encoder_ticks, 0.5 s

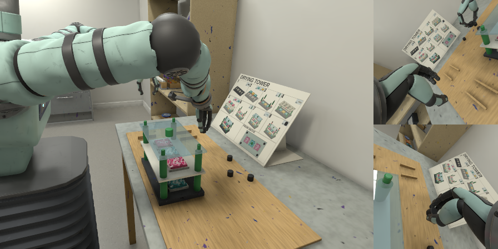R joints 105 50 -102 97 86 -41 54, 563 -50 144, 1 0 -100, 78 62 0, 12, tips 13 27 104, 20 51 105, 5 52 105. L joints 88 93 -75 137 86 -71 84, 439 235 211, 1 0 -100, -98 19 -1, 37, tips 12 -14 104, 20 -64 105, 5 -64 105. Torso joints 230. Base. Camera 228 -714 450, 35 86 -37, 93 -37 3
3247,2614,892,3150,3031,1587,2658,12,13,27,104,20,51,105,5,52,105,3045,3101,1200,3605,3024,1242,3004,37,12,-14,104,20,-64,105,5,-64,105,230,0,0,2048

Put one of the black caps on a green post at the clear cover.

3356,2603,904,3312,3015,1510,2845,0,14,39,100,19,45,103,5,45,103,3045,3100,1200,3604,3024,1241,3004,37,12,-14,104,20,-63,105,5,-64,105,229,0,0,2048
